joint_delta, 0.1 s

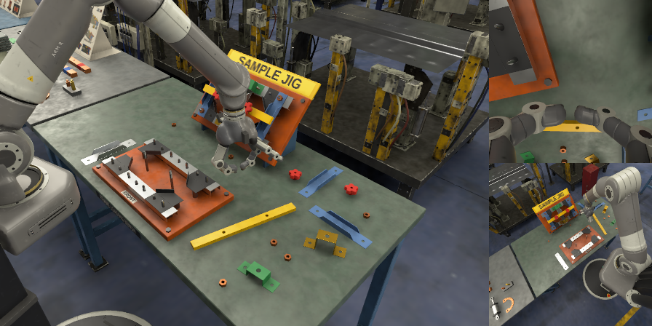R joints 19 38 -15 102 -6 46 -14, 526 -306 104, -3 -9 -100, 84 -54 3, 9, tips 0 -18 157, 30 124 158, 0 15 160, -30 125 157. Torso joints 839. Base. Camera -266 -752 812, 70 38 -60, 48 -88 1

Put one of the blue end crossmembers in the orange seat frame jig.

R585553549386480562343501t500500500i500501499m500500500r500500500 B500500500
